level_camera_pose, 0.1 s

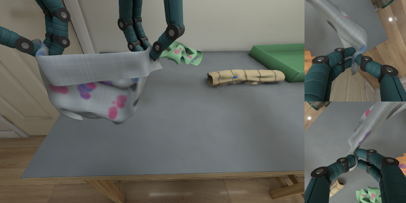R -3 92 216, -1 100 1, -82 -1 57, 0, tips 0 -8 143, 12 9 146, -12 9 145. L -159 76 183, 1 100 1, -58 1 -82, 0, tips 0 5 143, 12 -8 145, -12 -7 145. Base. Head 0 45. Camera 265, 0 71 71, 100 0 0
R499523304499600501418499557000t500500500i500500500m500500500 L460519296501600501442501418000t500500500i500500500m500500500 B500500500 E500500

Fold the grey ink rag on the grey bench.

R503519304499600501419499559000t500516492i500486494m500488495 L464516298501600501440501420000t500487492i500513494m500511495 E499499
